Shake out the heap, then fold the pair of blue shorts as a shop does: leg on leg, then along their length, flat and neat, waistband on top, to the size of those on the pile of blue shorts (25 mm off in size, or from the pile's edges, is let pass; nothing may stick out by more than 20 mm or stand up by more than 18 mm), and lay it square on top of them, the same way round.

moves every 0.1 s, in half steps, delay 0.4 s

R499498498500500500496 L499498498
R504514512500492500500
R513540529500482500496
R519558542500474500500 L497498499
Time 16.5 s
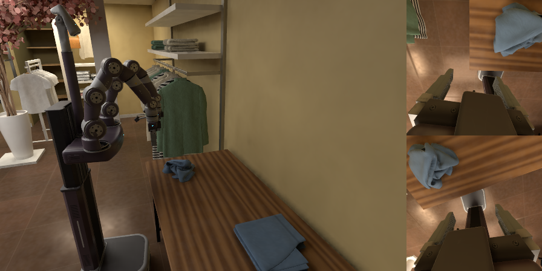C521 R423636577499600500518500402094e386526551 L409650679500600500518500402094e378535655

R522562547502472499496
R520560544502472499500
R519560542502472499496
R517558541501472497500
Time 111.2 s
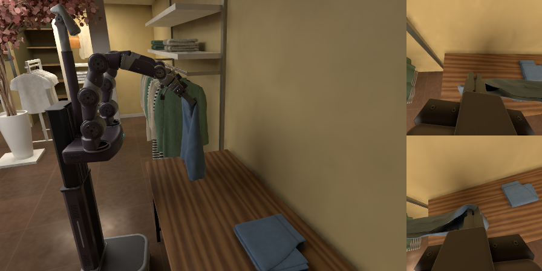C521 R484575563569571516523500403003e378520538 L469575643570571509513500401006e362520629

hold
hold
hold
hold
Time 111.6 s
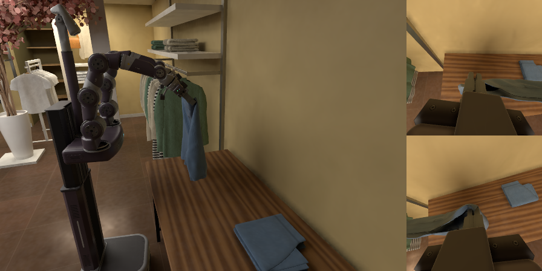C521 R484575563569571516523500403003e378520538 L469575643570571509513500401006e362520629

hold
hold
hold
hold
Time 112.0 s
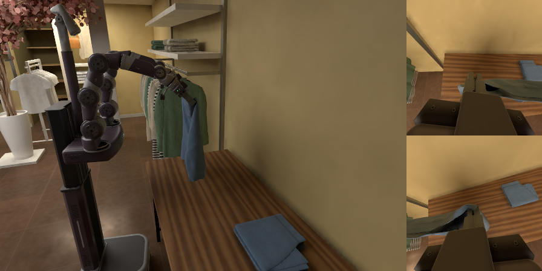C521 R484575563569571516523500403003e378520538 L469575643570571509513500401006e362520629

hold
hold
hold
B503496502
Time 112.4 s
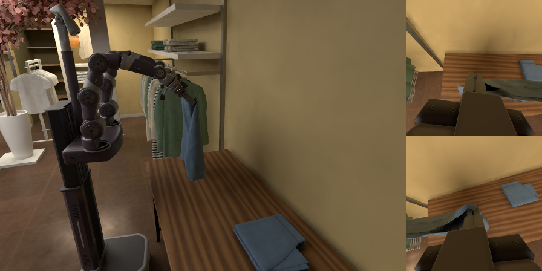C521 R484575563569571516523500403003e378520538 L469575643570571509513500401006e362520629

B511487508
R500498496 B521476515
R508502489500500500500 B530467521
B536460525
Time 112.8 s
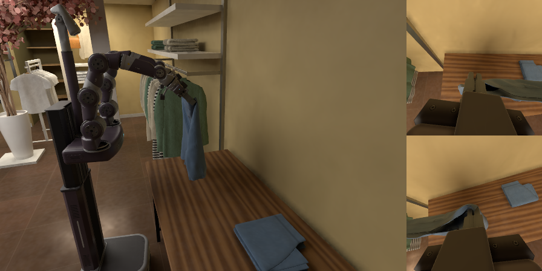C521 R484575563569571516523500403003e378520538 L469575643570571509513500401006e362520629

B539456528
B540455528
B538458526
L491496505500500500500 B532464523
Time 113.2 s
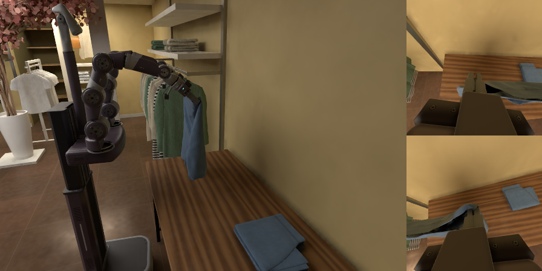C521 R495574561569570519528500404003e394520529 L476574641570571512518499402006e373520620

B524472518
B515482511
hold
hold
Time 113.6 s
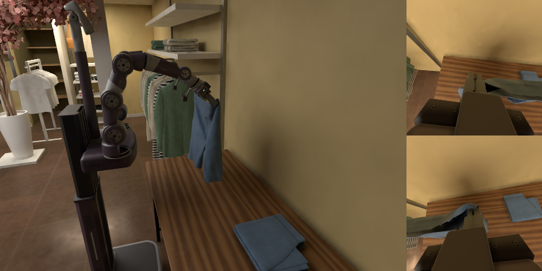C521 R515575558566571524534500406003e412520522 L491575637568571517525500403006e385520610

hold
hold
hold
hold
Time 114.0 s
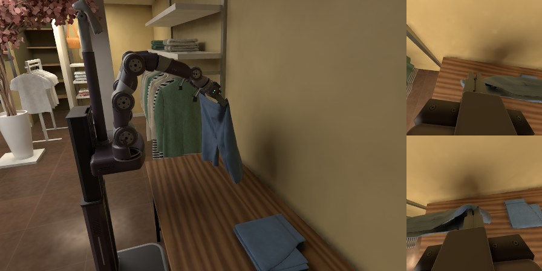C521 R524575558566571527538500407003e422520517 L497575635567571520529500404006e392520605

hold
hold
hold
hold
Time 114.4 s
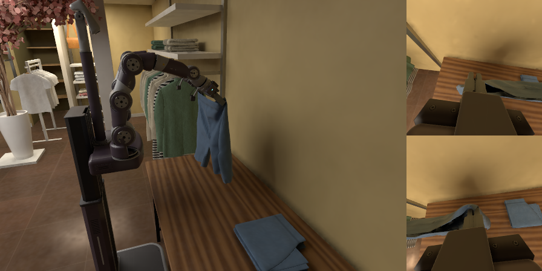C521 R522574559566570527538500407003e422520518 L496574636568571520528500404006e392520605

hold
hold
hold
hold
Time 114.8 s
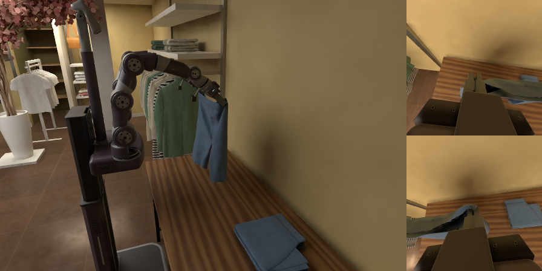C521 R523575558566570527538500407003e422520518 L496575636567571520528500404006e392520605

L495496498
hold
hold
hold
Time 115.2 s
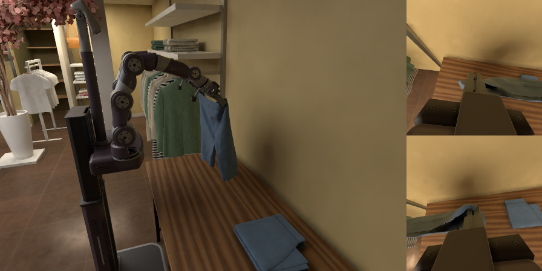C521 R523575559566571527538500407003e422520518 L497575636567571520528500404006e392520605

hold
hold
R497440499 L497440499
R496390497 L496390500
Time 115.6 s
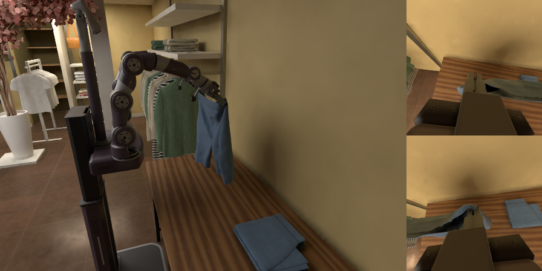C521 R523575559566570527538500407003e422520518 L496574636567571520528500404006e392520605

R494410497 L493412499
R495482498 L495482498
R501592502 L502592499
R504670503 L503668501
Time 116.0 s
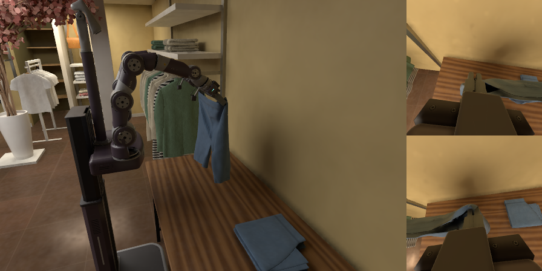C521 R524567559566570527538500407003e421520517 L497567636568571520528500404006e391520605

R500636500 L500634500
R496536497 L496538500
R492406497 L492408497
R489326497 L489326497
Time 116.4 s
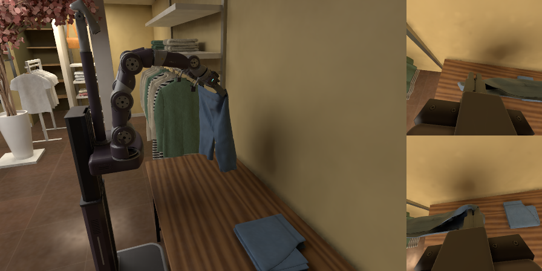C521 R523573559566571527538500407003e423521518 L496572636567571520528500404006e393521606

R488360495 L488360495
R496460497 L497460499
R508590503 L508592503
R509672504 L506672503
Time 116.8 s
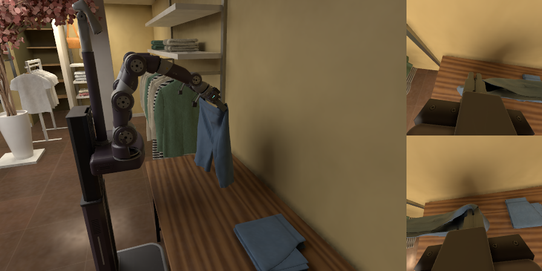C521 R524577559566571527538500407003e422521518 L497577636568571520528500404006e392521605

R501634502 L500634500
R493544499 L493544499
R489462497 L489464497
R488428495 L489428497
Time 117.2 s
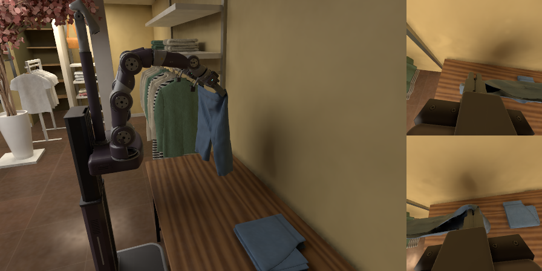C521 R523567558566570527538500407003e422520517 L496567636567571520528500404006e392520605

R494442497 L494442497
hold
hold
hold
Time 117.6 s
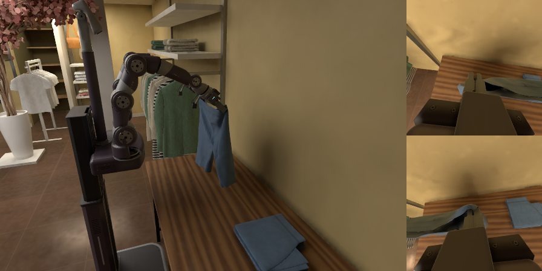C521 R523579559566570527538500407003e422521518 L496579636568571520528500404006e392521605

hold
hold
L493494499
hold
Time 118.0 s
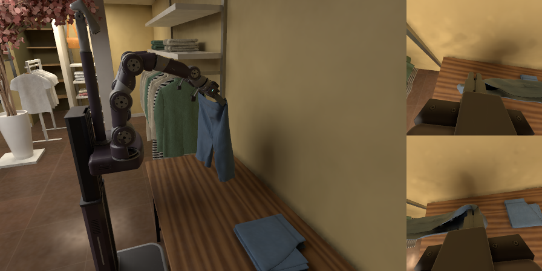C521 R523575559566571527538500407003e422521518 L496575636567571520528500404006e392521605

hold
hold
hold
hold
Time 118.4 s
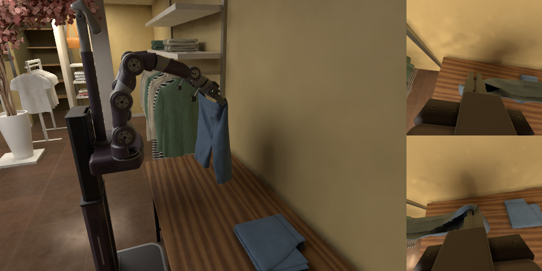C521 R523575559566570527538500407003e422520518 L496574636567571520528500404006e392521605

hold
hold
hold
hold
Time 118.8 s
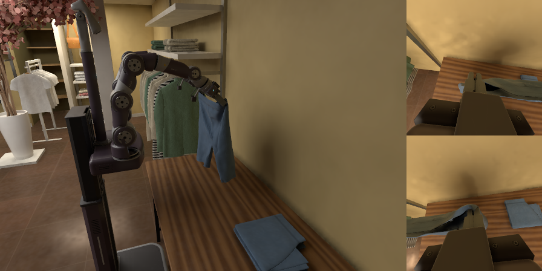C521 R523575559566571527538500407003e422520518 L496575636567571520528500404006e392521605

hold
hold
hold
hold
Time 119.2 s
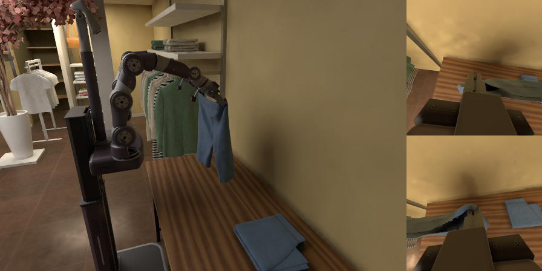C521 R523575559566570527538500407003e422520518 L496574636567571520528500404006e392521605

hold
hold
hold
hold
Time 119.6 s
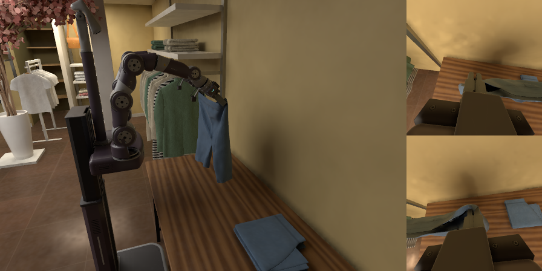C521 R523575559566570527538500407003e422520518 L496574636567571520528500404006e392521605

hold
hold
hold
hold
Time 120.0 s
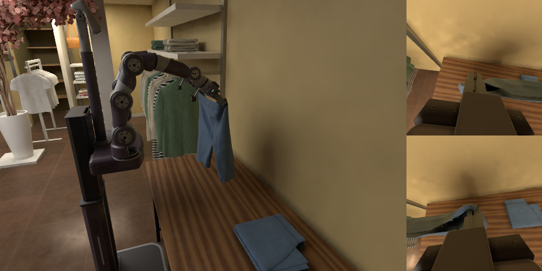C521 R523575559566570527538500407003e422521518 L496574636567571520528500404006e392521605

hold
hold
hold
hold
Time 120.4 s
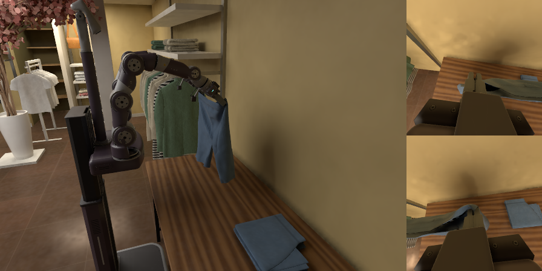C521 R523575559566570527538500407003e422521518 L496574636567571520528500404006e392521605

hold
hold
hold
hold
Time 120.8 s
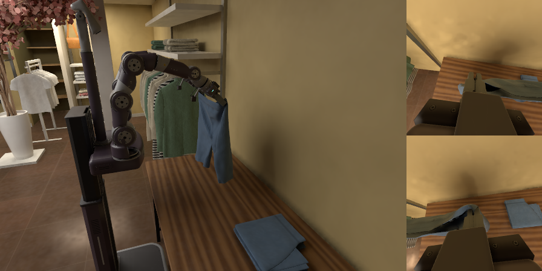C521 R523575559566570527538500407003e422521518 L496574636567571520528500404006e392521605

hold
hold
hold
hold
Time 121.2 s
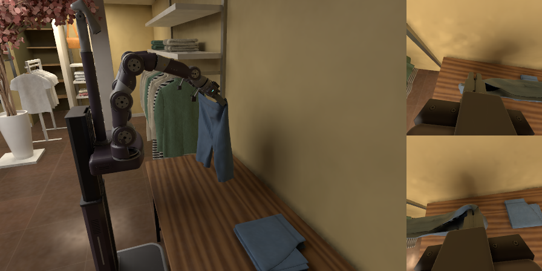C521 R523575559566570527538500407003e422521518 L496574636567571520528500404006e392521605

hold
hold
hold
hold
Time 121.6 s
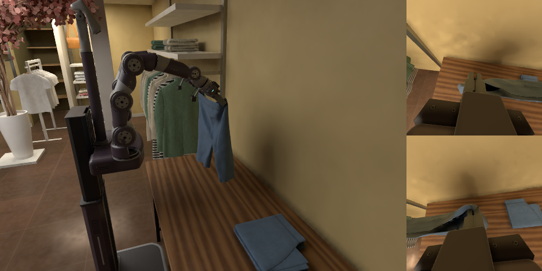C521 R523575559566570527538500407003e422521518 L496574636567571520528500404006e392521605

hold
hold
hold
hold
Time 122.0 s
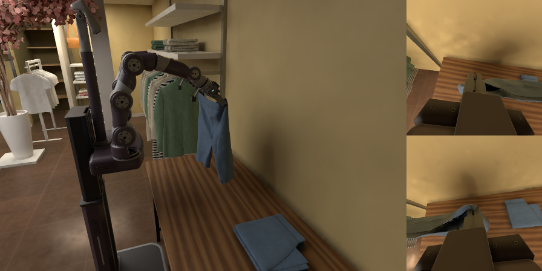C521 R523575559566570527538500407003e422521518 L496574636567571520528500404006e392521605

hold
hold
hold
hold
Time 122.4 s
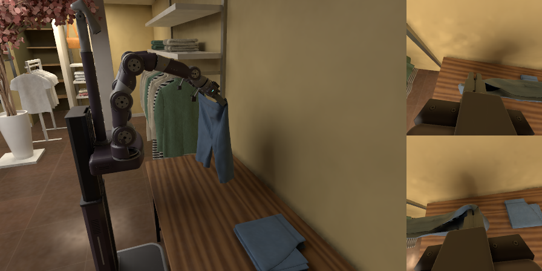C521 R523575559566570527538500407003e422521518 L496574636567571520528500404006e392521605

hold
hold
hold
hold
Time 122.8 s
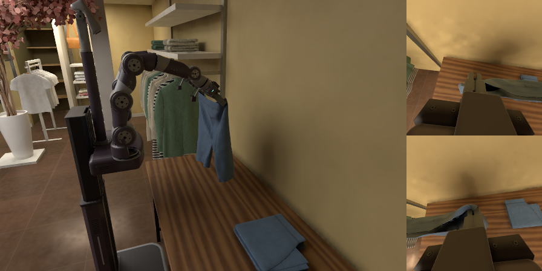C521 R523575559566570527538500407003e422521518 L496574636567571520528500404006e392521605

hold
hold
hold
hold
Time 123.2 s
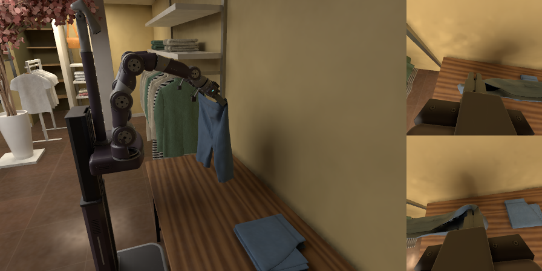C521 R523575559566570527538500407003e422521518 L496574636567571520528500404006e392521605

hold
hold
hold
hold
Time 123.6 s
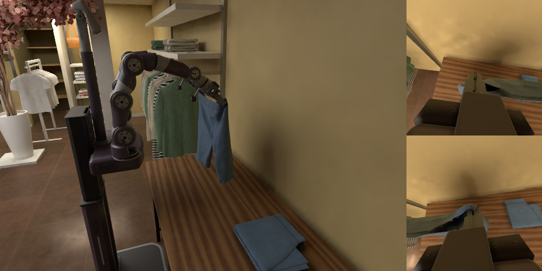C521 R523575559566570527538500407003e422521518 L496574636567571520528500404006e392521605

hold
hold
hold
hold
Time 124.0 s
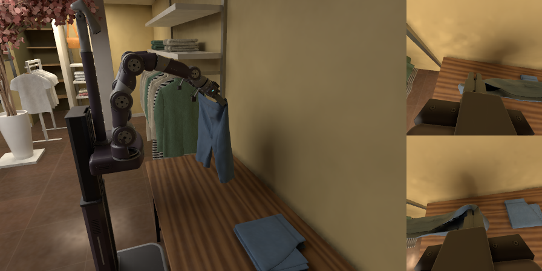C521 R523575559566570527538500407003e422521518 L496574636567571520528500404006e392521605

hold
hold
hold
hold
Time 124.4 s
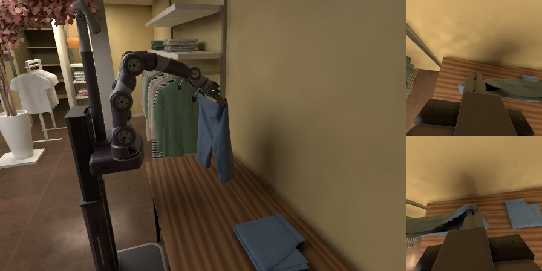C521 R523575559566570527538500407003e422521518 L496574636567571520528500404006e392521605

hold
hold
hold
hold
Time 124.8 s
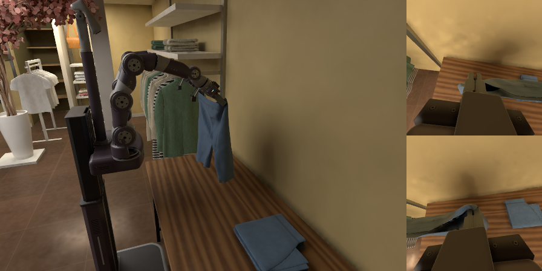C521 R523575559566570527538500407003e422521518 L496574636567571520528500404006e392521605

R529506508503500496500 L529508512502500495500
R563516517503502492500 L562518524504498491500
R595526527503502489500 L593530535503498489500
R611532535504500487500 L609534540504500487500
R622532540507500483500 L621534543504500482500
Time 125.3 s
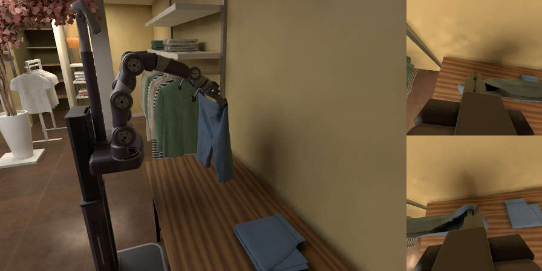C521 R523575559566570527538500407003e422521518 L496574636567571520528500404006e392521605

R625530541508502480500 L624532544505498479500
R611528537507502483500 L611530539507498483500
R588528531504500487500 L586530532506498486500
R549524517 L548526518
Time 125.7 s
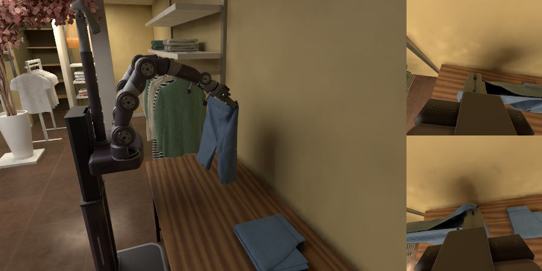C521 R541580564570566528537500407003e437526523 L514580642572566522529500404006e408527610

R508528503 L506528503501500497500
R459564485499500503500 L457566486498500505500
R419612474497500511500 L419612474496500513500
R394640465495500516500 L394640465495500516500
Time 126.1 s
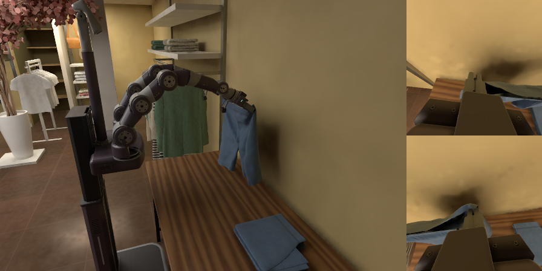C521 R565588572576558529536500407003e456541530 L538587651578558525530500405006e427541616

R383648462493498517500 L383648462494502519500
R375656459495498516500e494504497 L374658457494502519500
R368662458494498514500 L368664454495500516500
R362660457496498513500 L364660451496500513500
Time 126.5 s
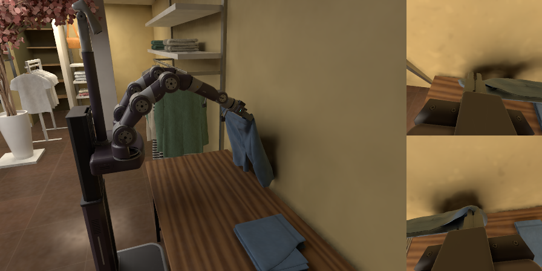C521 R559602570575560529536500407003e456541530 L532602649576560524530500405006e426541616

R362650455495498512500 L362648452498502513500
R370634457497498508500 L369634456498502510500
R380624461498498505500 L379624459
R389612463498498505500 L390610462497502504500e536582508
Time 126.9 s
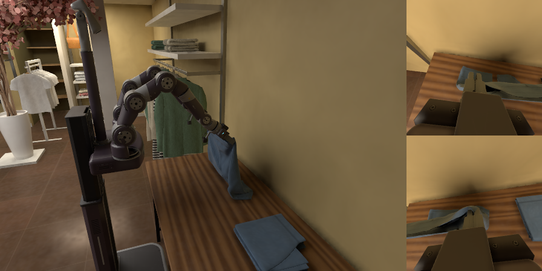C521 R530639560567570526537500407003e454544530 L503639639569570521529500404006e424544615

R395600467499498503500 L396600464
R402590468 L401590466
R407582469500498500500 L406582467
R411576472 L413576471502502499500
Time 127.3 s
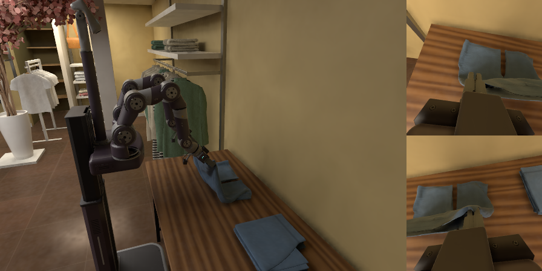C521 R506664552563573526538500408003e458554532 L479664631565573519528500404006e428554616

R416572474500496500500 L416572474
R424566474 L422566475500502500500
R429560476 L428560474
R433554479501498502500 L433554476500502500500
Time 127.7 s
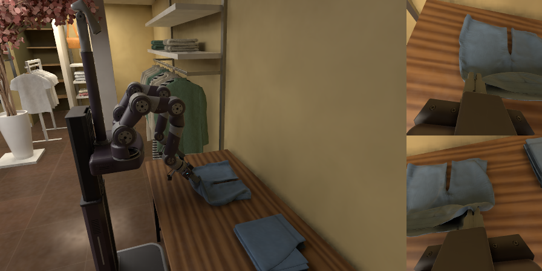C521 R486684545562574526539500408003e462574535 L459684623564574518527500404006e434574616

R437550479 L439548478500504500500
R445542481500496500500 L445542481
R451536483 L451536483
R457530486500498500500 L457530486500502500500
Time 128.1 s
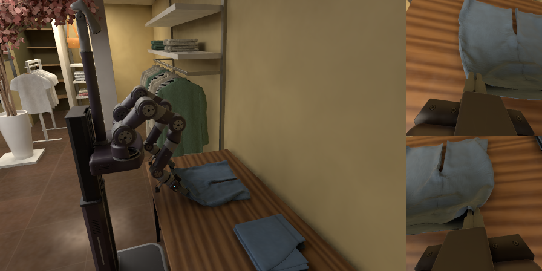C521 R468700539561574527541500409003e461598536 L441700617565574517526500403006e434599614

R462524488500498500500 L461524486
R474514493e498532496 L475514491e493518490
Re505516497 L489504497e498512505
R497500499
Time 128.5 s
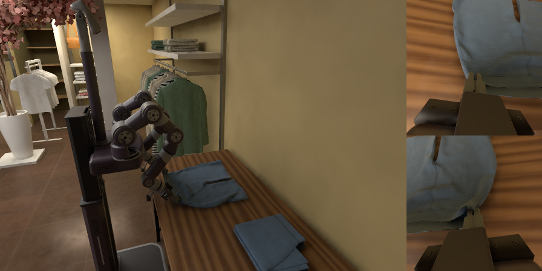C521 R458708536561574528543500410003e458609534 L431708614565574516524500403006e431609613

R500498500500500500500
L497500499
hold
hold
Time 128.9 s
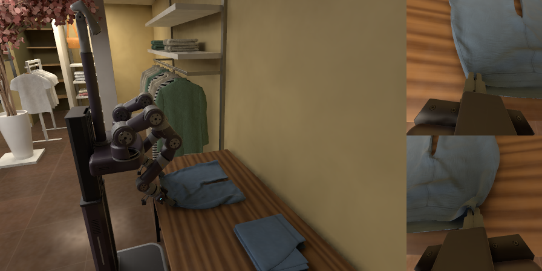C521 R453712534560574529544500410003e456615535 L426712612566574516523500403006e429615612

hold
hold
R499500498
hold
